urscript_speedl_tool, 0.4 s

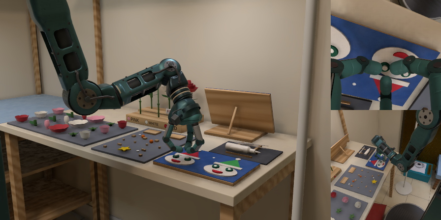R 54 341 984, 0 100 0, -65 0 76, 16, tips 0 -15 137, 13 8 137, -15 9 138. Base. Camera 387, 0 21 98, 100 2 0

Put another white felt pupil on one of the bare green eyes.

speedl(in_tool([0.038, 0.196, -0.052, 0.00, 0.00, -0.33]), a=5)
rq_move(229)
set_thumb([0.000, 0.000, 0.000])
set_index([0.000, 0.000, 0.000])
set_middle([0.000, 0.000, 0.000])
set_base([0.000, 0.000, 0.000])
